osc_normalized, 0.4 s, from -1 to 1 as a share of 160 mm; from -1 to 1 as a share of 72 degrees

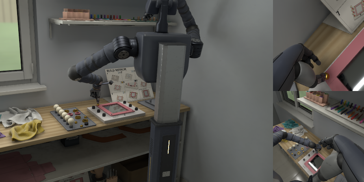R 285 -29 1460, -32 38 -87, 76 65 0, 96, tips 15 -12 123, 21 106 124, 4 106 125, -13 107 122, -28 104 102. L 551 274 824, 1 0 -100, -100 3 -1, 12, tips 15 -27 124, 15 -66 125, 6 -43 74, -10 -40 66, -21 -39 59. Base. Camera -1413 618 1503, 91 -30 -28, -30 -95 5

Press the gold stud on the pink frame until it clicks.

[-0.048, -0.021, -0.002, 0.001, -0.003, 0.000, -1.00, 0.000, 0.000, 0.000, 0.000, 0.000, 0.000, 0.000, 0.000, 0.000, 0.000, 0.000, 0.000, 0.000, 0.000, 0.000, -0.004, 0.006, -0.097, 0.000, 0.000, 0.000, 0.76, 0.000, 0.000, 0.000, 0.000, 0.000, 0.000, 0.000, 0.000, 0.000, 0.000, 0.000, 0.000, 0.000, 0.000, 0.000, 0.000, 0.000, 0.000]
